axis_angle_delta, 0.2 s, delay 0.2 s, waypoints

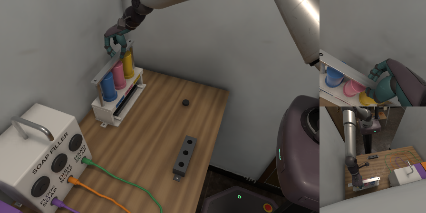R 753 -175 239, 0 6 -100, 100 1 0, 21, tips 16 27 124, 24 63 125, 7 63 125, -10 43 56, -22 42 51. Base. Camera 309 440 735, 27 -63 -73, -92 -39 0

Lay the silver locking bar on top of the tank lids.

position: 0.0 0.0 -1.3; rotation: 0.40 0.92 -0.02 0.1; gripper: 0.6; thumb: 0.1 1.7 -0.5; index: -0.1 -0.8 -0.2; middle: -0.1 -0.8 -0.3; ring: 0.0 0.0 0.0; little: 0.1 0.0 0.0
base: 0.0 0.0 0.0
